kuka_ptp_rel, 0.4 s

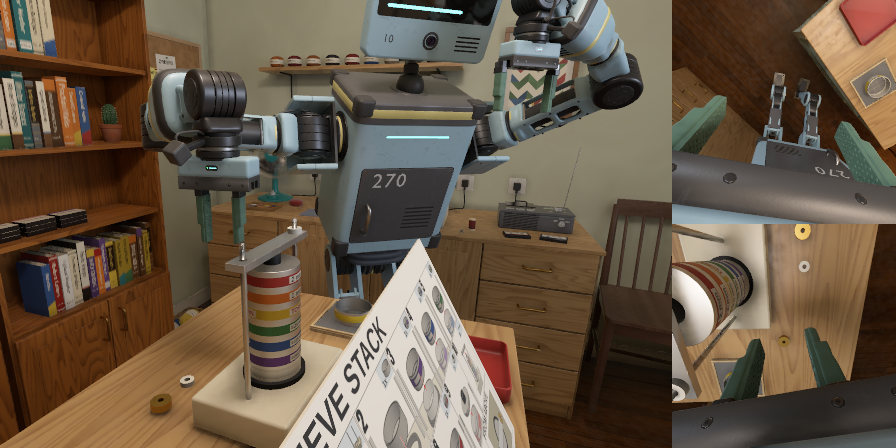R joints 125 80 -93 103 -85 100 -130, 427 -482 244, 0 0 -100, -45 -89 0, 42. L joints 137 32 -66 109 126 -115 90, 339 136 456, 0 0 -100, 0 -100 0, 110. Torso joints 444. Base. Camera 1064 -498 421, -92 29 -25, 30 95 2

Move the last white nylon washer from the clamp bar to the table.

R: PTP_REL {A1 3.72, A2 -9.61, A3 4.05, A4 -1.33, A5 4.75, A6 6.08, A7 3.35}
L: PTP_REL {A1 0.08, A2 -0.05, A3 0.02, A4 0.00, A5 0.06, A6 -0.01, A7 0.08}
